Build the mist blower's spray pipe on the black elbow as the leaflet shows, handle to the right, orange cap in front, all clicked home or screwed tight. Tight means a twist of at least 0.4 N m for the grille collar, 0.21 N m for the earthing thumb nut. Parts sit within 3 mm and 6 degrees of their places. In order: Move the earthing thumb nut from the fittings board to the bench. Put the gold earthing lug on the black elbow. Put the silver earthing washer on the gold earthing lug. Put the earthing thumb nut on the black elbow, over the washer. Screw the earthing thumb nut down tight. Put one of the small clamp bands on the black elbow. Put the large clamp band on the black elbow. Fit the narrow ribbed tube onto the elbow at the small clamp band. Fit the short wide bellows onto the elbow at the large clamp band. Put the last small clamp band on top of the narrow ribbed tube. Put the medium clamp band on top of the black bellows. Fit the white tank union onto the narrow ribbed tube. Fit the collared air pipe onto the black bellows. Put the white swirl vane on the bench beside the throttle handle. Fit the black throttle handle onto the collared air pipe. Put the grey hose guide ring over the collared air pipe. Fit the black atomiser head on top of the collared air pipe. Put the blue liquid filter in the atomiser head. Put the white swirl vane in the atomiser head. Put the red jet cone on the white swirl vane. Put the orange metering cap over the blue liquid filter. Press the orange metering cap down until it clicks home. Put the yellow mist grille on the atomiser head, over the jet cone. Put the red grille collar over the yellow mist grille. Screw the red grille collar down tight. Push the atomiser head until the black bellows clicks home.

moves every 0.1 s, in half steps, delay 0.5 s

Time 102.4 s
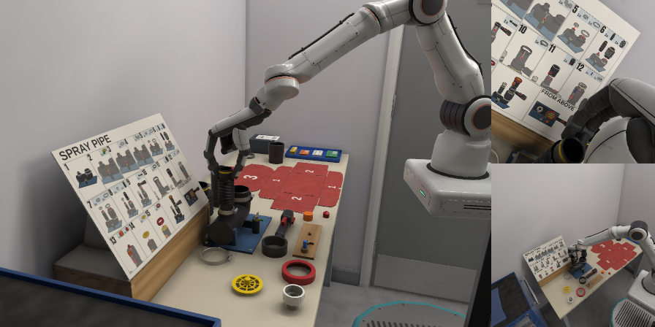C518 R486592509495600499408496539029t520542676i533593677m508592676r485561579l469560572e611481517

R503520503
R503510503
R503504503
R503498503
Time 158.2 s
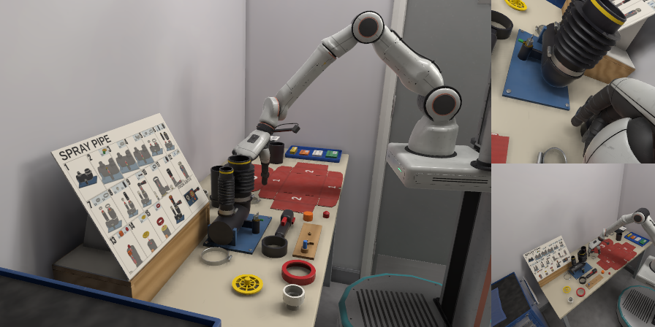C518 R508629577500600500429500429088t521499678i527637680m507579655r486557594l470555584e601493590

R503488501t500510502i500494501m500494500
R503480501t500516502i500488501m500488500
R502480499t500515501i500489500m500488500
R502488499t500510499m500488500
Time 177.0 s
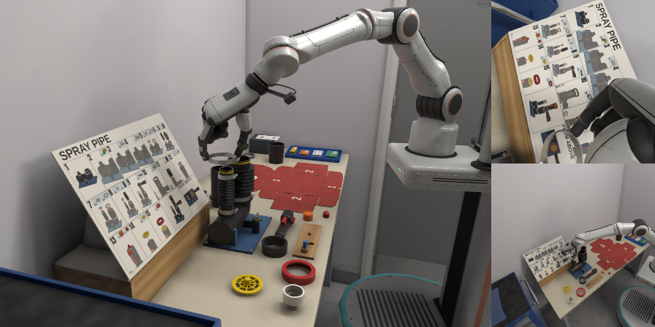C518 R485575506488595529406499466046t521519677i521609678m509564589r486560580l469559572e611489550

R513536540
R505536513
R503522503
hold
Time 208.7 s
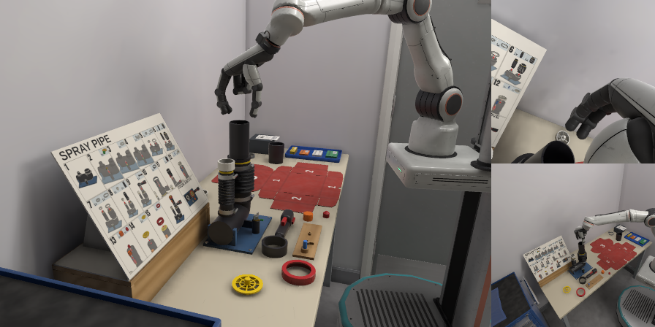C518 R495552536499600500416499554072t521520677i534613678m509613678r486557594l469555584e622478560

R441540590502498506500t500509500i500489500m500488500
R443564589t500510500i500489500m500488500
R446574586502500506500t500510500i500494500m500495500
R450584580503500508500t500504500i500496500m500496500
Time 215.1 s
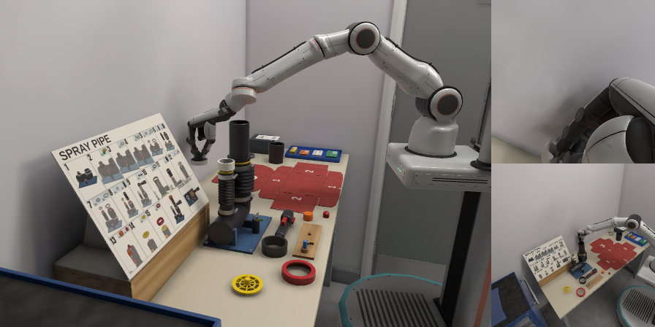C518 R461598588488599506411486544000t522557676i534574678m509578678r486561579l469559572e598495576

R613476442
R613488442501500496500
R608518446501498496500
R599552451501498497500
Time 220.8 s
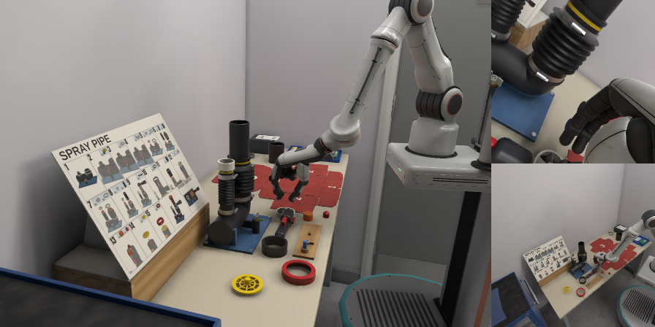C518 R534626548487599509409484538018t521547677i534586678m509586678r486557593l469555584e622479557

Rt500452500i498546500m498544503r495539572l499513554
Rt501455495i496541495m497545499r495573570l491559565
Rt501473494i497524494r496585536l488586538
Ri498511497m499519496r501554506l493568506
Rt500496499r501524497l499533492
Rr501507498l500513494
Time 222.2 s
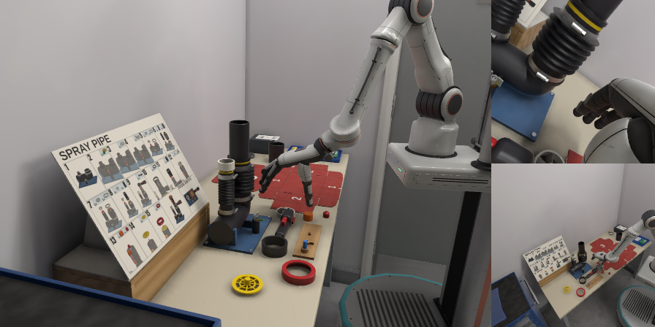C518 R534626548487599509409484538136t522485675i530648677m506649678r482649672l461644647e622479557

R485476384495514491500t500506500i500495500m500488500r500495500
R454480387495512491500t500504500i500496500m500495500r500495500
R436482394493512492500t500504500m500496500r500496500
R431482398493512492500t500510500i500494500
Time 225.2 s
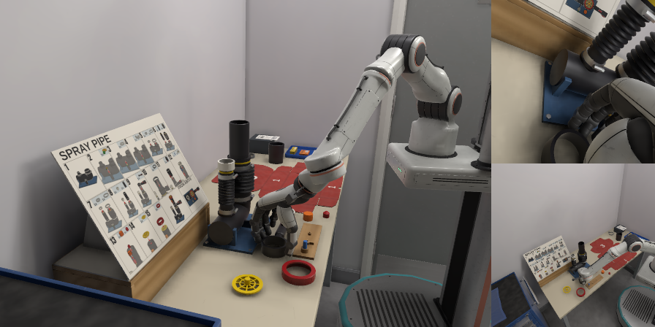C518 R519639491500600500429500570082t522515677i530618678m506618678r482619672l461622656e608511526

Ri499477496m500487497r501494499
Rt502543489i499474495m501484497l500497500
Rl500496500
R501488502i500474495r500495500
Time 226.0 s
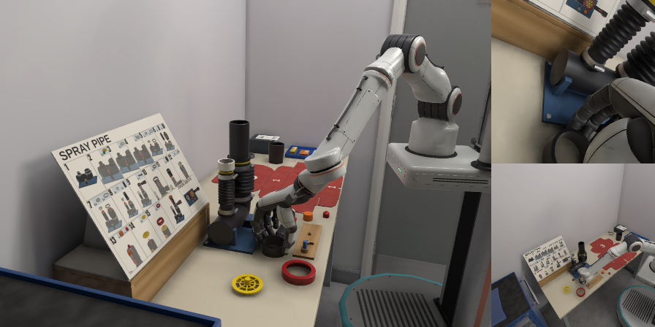C518 R519639491500600500428500570064t523525676i529610678m505611678r483607672l461609656e608511526

R501482502m501483495r500495499
hold
Rt502541489r500497500
Rr500500501
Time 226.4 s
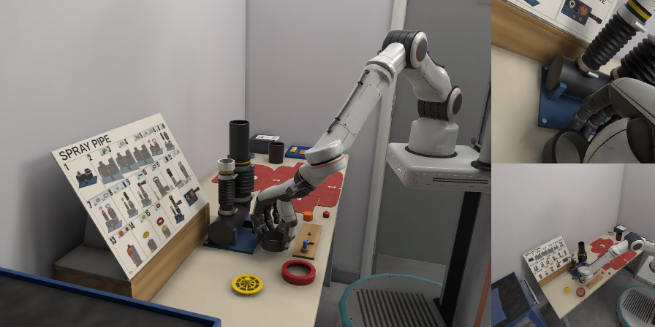C518 R519634491500600500429500570064t522525676i530610678m506611678r483605673l461607656e609509527

R501486502t501540490i498476496
R501466504t501539490r500502500
R499440509502500499500
R495416515504500499500t502537491i499477496m500484496
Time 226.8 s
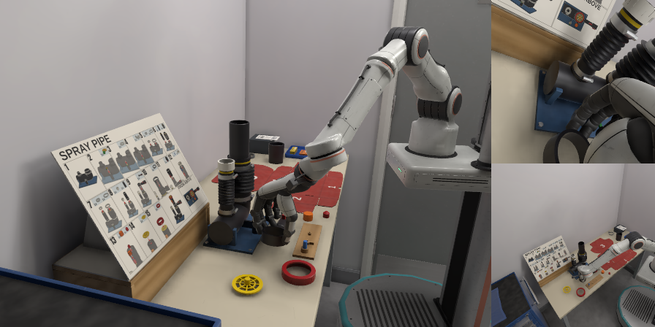C518 R519631491500600500429500570064t522526676i531610678m506612679r483601672l461607656e610506528

R491400516504500499500r500498500
R490390519503500497500t502536491r500496500
R490382521505500496500i499478496r500497500
R490382521r500501500
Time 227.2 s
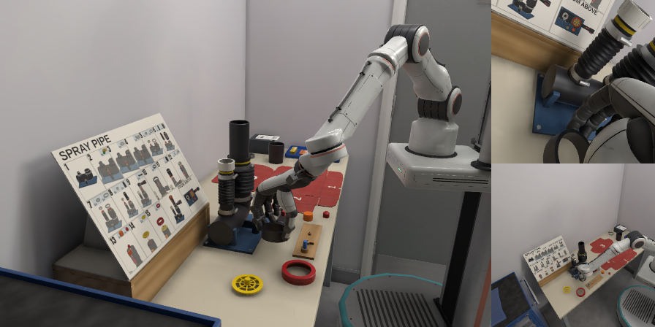C518 R519626492500600500429500570064t521525676i530610678m506612679r482602672l461607656e611505528

R490382519504500499500r500503500
R488382519506500498500
R487382524r500498500
R486388526505498496500r500495499
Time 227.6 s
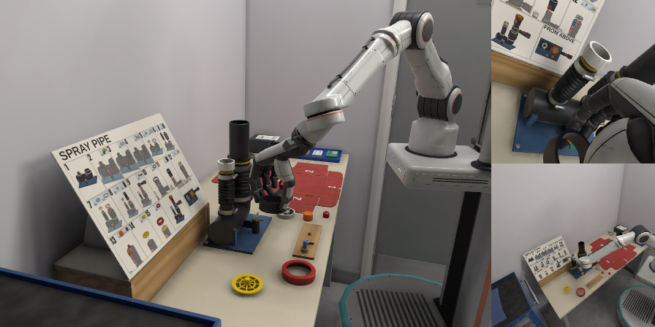C518 R516604495501600502429500570064t521525676i530610678m505612679r482602673l461607656e614496534

R480392537
R470400553504500499500r500501500
R465410566504500499500
R461414569505500496500
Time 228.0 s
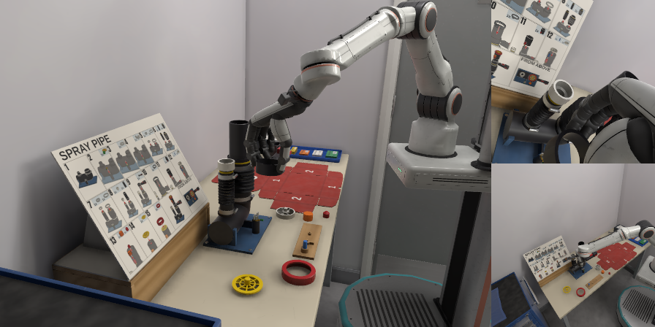C518 R514579500502600505429498570064t521525676i530610678m505612679r482604673l461607656e618489539

R457428575m501484495r500498500
R454450583504500499500
R455484582504500499500
R463522569504500501500r500501500
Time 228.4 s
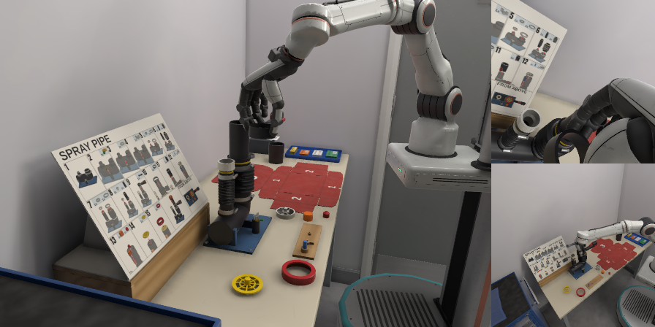C518 R508556509504600506428498570064t521525676i530610678m505612679r482602672l461607656e619486544

R475546548504500501500
R489546523
R500532506t502537491i499477496r500499500
R504514501
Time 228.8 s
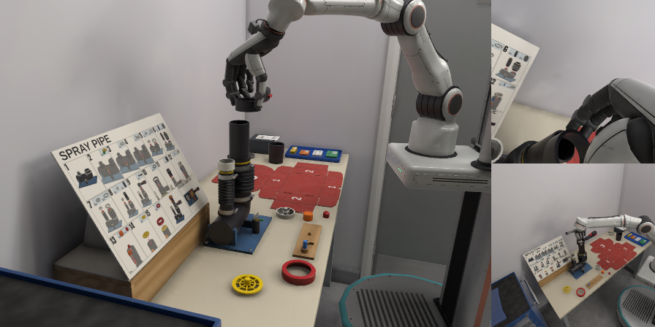C518 R499543526506599509428499570064t521525676i530610678m505612679r482602672l461607656e614487549

hold
hold
hold
R501508504
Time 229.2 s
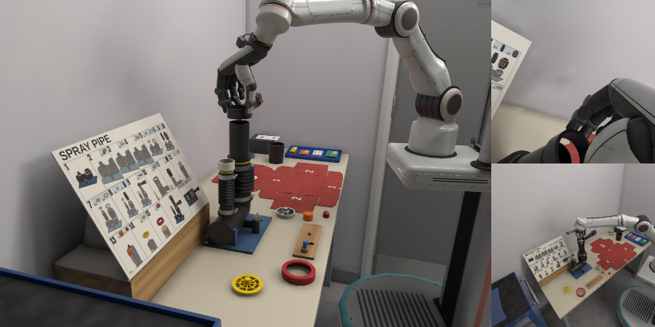C518 R494552535507599510428498570064t521525676i530610678m505612679r482603672l461607656e611488552

R501516504498500501500
R503520503
R503516503
R503510503
hold
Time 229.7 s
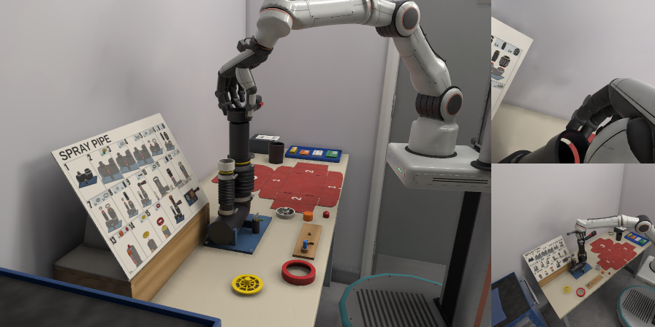C518 R494553535506599510428497570064t521525676i530610678m505612679r482602672l461607656e611488552

hold
hold
hold
R503518503
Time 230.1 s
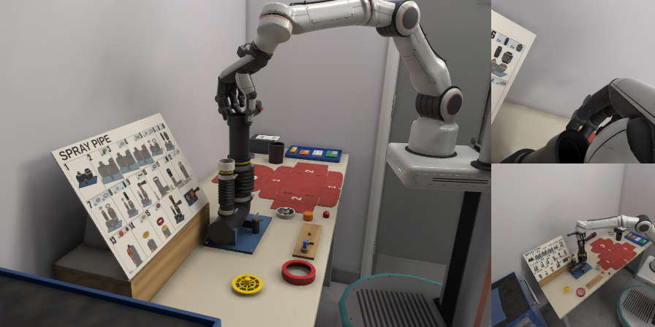C518 R494557535506599509428498570064t521525676i530610678m505612679r482602673l461607656e611488553

R503538503
R503556503
R501558504
R503560503
R503558503
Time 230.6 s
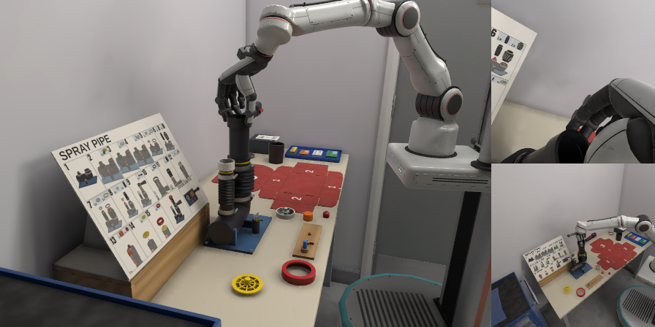C518 R494558535506599509428498570064t521525676i530609678m505611679r482602672l461607656e611488553

R503548503
R503538503
R503522503
hold
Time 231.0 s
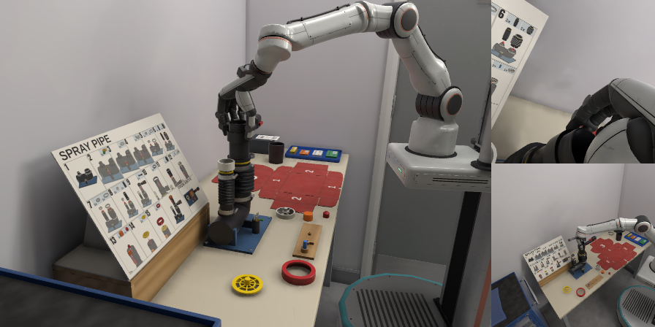C518 R494571535506599509428498570064t522525676i530609678m505611678r482602672l461607656e610489552

hold
hold
R503504503
R503512503
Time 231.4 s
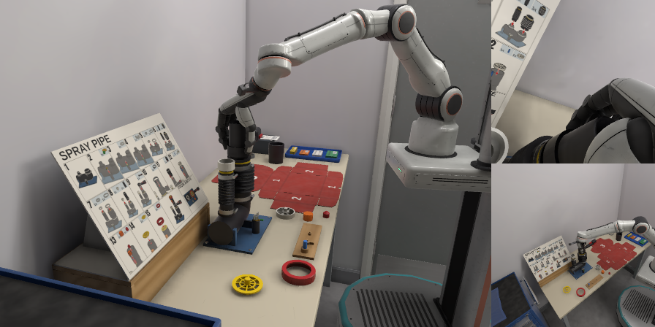C518 R494581535506599509428498570064t522525676i530609678m505611678r482602672l461607656e608491551

R503520503
R503528503t501537491m502483495r500501500
R503536503t503540490m501486497
R503542503t504543489i499476496m501486497r500499500
Rr500498500
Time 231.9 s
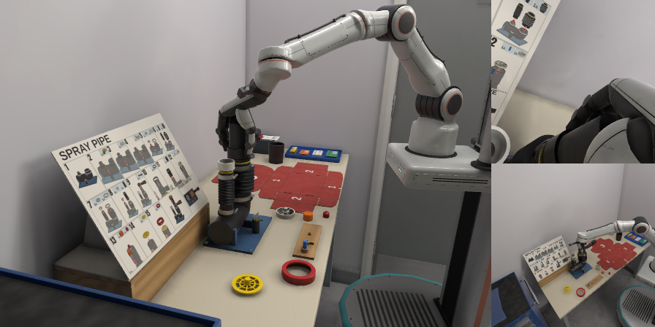C518 R494582535506599509428498570064t522525676i530609678m505611678r482602672l461607656e608491551

R504540505m501485497
Rr500499500
hold
hold
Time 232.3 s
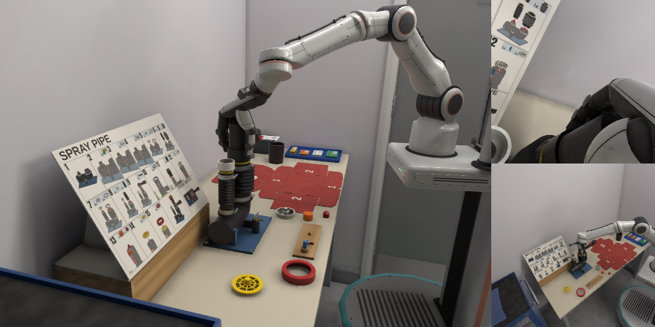C518 R493582535505599509428497570064t521525676i530609678m506611678r482602672l461607656e608491551

R504536505
R504528505
R504520505
R504510505
R503504503t504543488r500501500
R503498503
R503496503
R501494504i499475495r500498499
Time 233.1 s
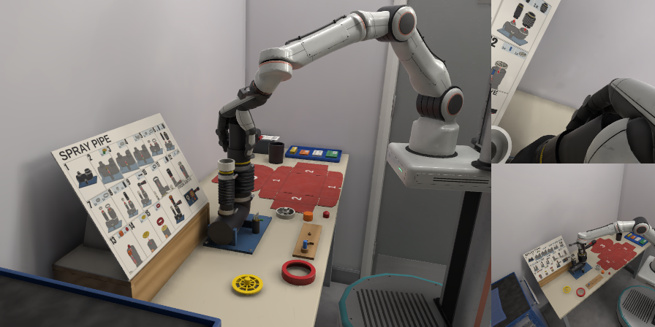C518 R494582535505599509428498570064t521525676i530609678m505611678r482602673l461607656e608492551

hold
Rt503541489i499476495
hold
Rt503539490i499478496m500486496
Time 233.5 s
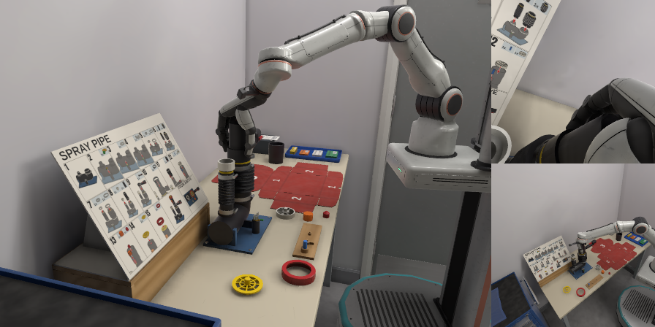C518 R494582535506599509428498570064t521525676i530609678m506612679r482603673l461607656e608491551

Rt502538491
R503502503t502537491i499479496
R503508503r500499500
R503510503
hold
Rt502540490i499478496
hold
R503510503500500500500t502531494i499483498m501489498
Rt501510499i500494500m500496500
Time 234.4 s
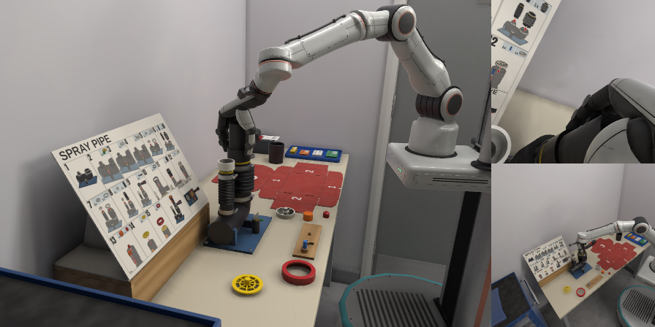C518 R494582535506599509428498570064t522525676i531609678m505611678r482602672l461607656e608491551

Rt500499500i500501500m500501500r500501500l500501500
Rt500499500i500501500m500501500r500502500l500502500
Rt500499500i500502500m500502500r500503500l500503500
Rt500499500i500502500m500502500r500503500l500503500
R503498503t500494500i500506500m500505500r500508500l500507500
Rt500490500i500509500m500508500r500517500l501508500
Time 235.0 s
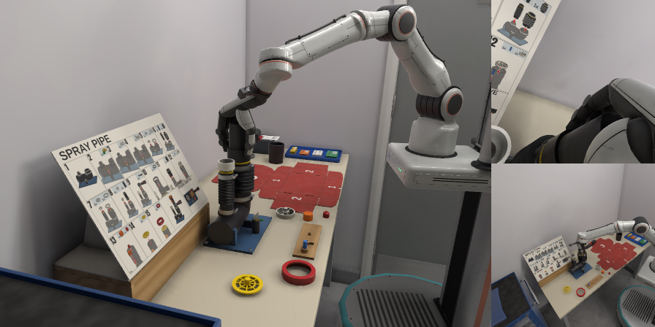C518 R494582535505599509428497570065t522524676i530609678m505611679r482602672l461607656e608491551

Rt500493500i499506500m501505499r500516501l501508500
Rt500497500i499501500m501501499r500509500l500506499
R503494501t500501500r500501500
R503476501m500499500r500498500
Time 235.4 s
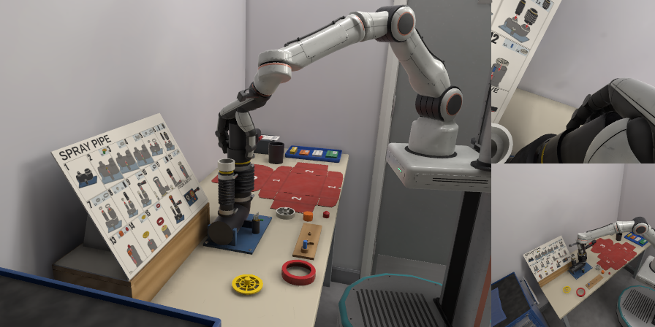C518 R494584535506599509428498570070t522522676i531612678m505614679r483604672l461610656e608492551

R503452501l500501500
R503424501
R503406501
R501402502
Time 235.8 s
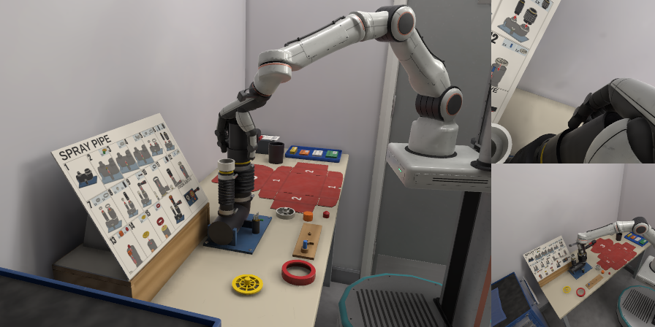C518 R494583535506599509428498570085t521513676i530619678m506620678r483621673l461620655e608491551

R501412502
R501428502
R503448501
R503474503
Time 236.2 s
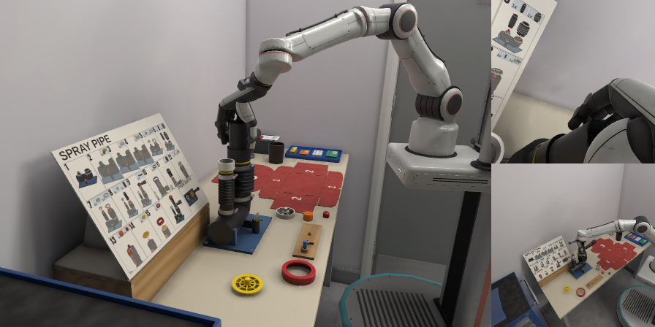C518 R494574535506599509428498570083t521514676i530618678m506619678r483619673l461622655e610489552

hold
hold
hold
R504486516t500501500r500499500l500499500
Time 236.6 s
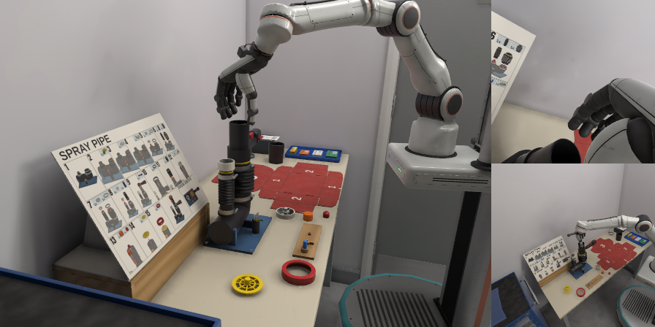C518 R493554535505599509428498570083t521514676i530618678m506619678r483619673l461622655e612488553

R504474535500502500500t500505500i500498500m500499500
R507472566498506501500t500501500i500499500
R508480591498508501500m500499500
R507480612498510501500
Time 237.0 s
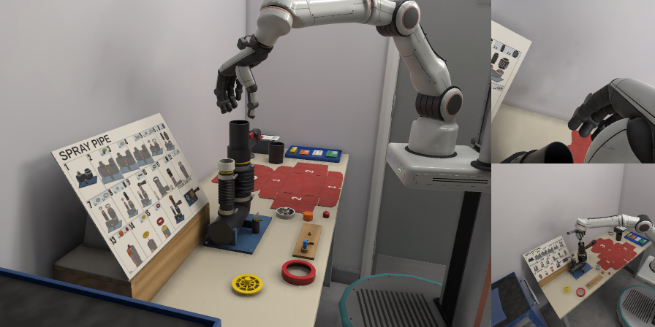C518 R494552535506599509428498570083t521514676i530618678m506619678r483619673l461622655e612488553

R510480620498512501500
R510486620499512503500
R508492623501512502500
R508506623501512502500
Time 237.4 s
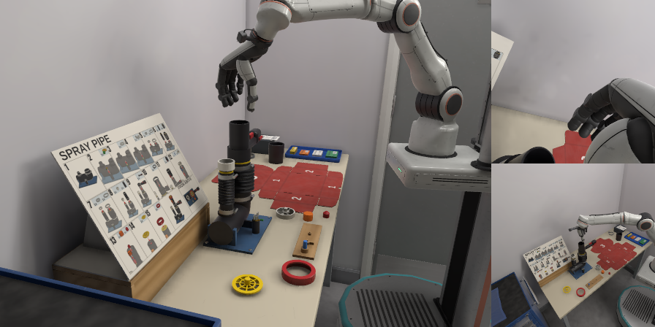C518 R494548545506599509430498572079t522517676i530617678m506618678r483618673l461621655e613485556

R509518618501512502500
R509532614501512502500
R508544614501512502500
R509552612501512502500
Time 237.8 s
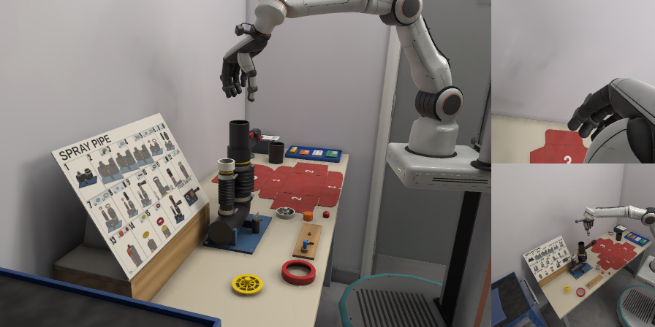C518 R496545574506600506437499578080t521516676i530617678m506618678r483618673l461621655e619479568

R509552607501512502500
R509552607501512502500
R507554608499512503500
R507556608501512502500
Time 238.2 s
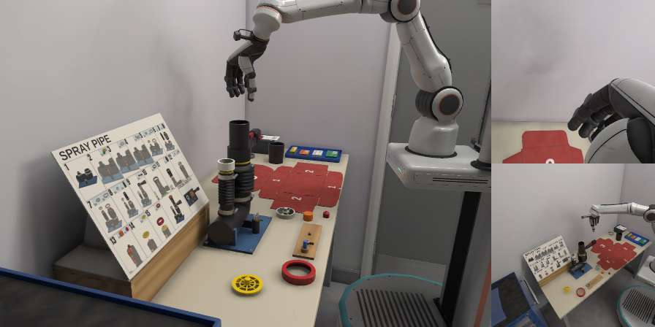C518 R497552599505600505445499583080t521516676i530617678m506618678r483618673l461621655e620477576

R507556608501512504500
R507556608501512504500
R507554606501512504500
R507554608501512502500
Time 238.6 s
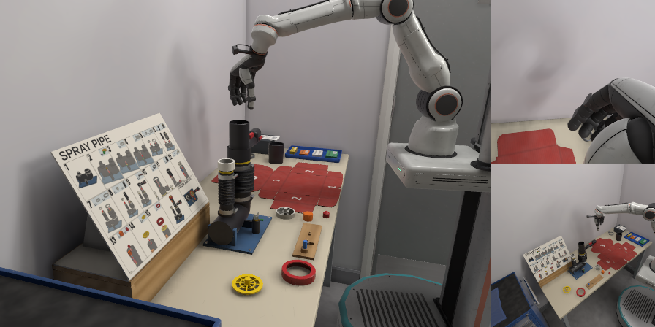C518 R499564622505600503452500588080t521516676i530617678m506618678r483618673l461621655e617479583

R507554608501512502500
R507554608501512504500
R507556608501512504500
R507556608501512504500
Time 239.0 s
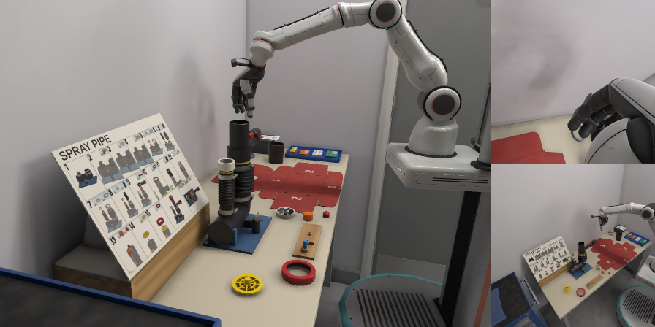C518 R500576646504600502460500592080t521516676i530617678m506618678r483618673l461621655e612483592

R505556607501512504500
R507554606501510504500
R507554608503510503500
R506554609503512503500
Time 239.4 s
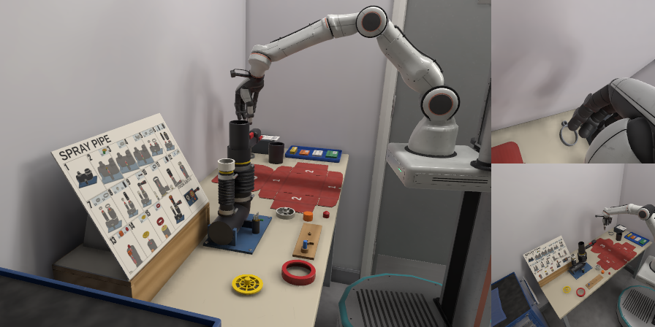C518 R502587666503600501467500594080t521516676i530617678m506618678r483618673l461621655e608489599

R504554605501512504500
R505550594501510504500
R504546582503510503500
R502542552
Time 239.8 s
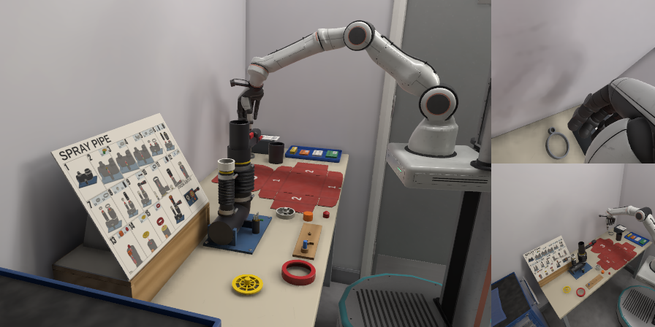C518 R504599690502600500475501597080t521516676i530617678m506618678r483618673l461621655e602500611

R499536522503502501500
R499520504
hold
hold
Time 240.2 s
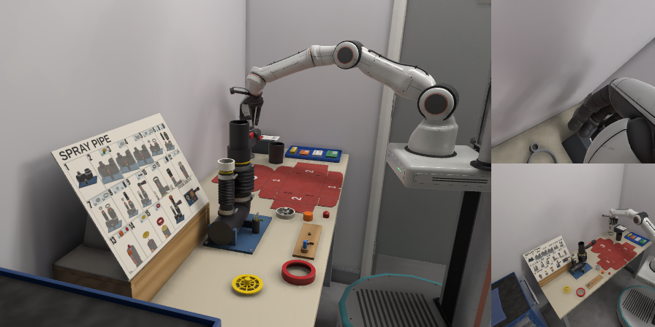C518 R505611712501600499483501599080t521516676i530617678m506618678r483618673l461621655e598517623

hold
hold
hold
R501496496
